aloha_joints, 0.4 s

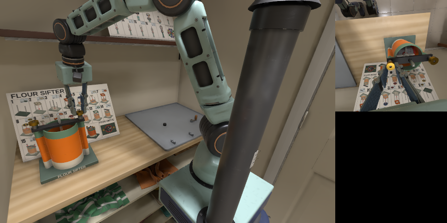R joints -54 20 -25 92 5 59 19, 492 279 240, 21 3 -98, -16 99 0, 25. Torso joints 346. Base. Camera -167 374 499, 70 -59 -40, -63 -78 6
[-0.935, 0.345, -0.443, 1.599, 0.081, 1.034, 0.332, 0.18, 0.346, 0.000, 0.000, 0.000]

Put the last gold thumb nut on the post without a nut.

[-0.934, 0.345, -0.442, 1.598, 0.080, 1.035, 0.333, 0.28, 0.345, 0.000, 0.000, 0.000]
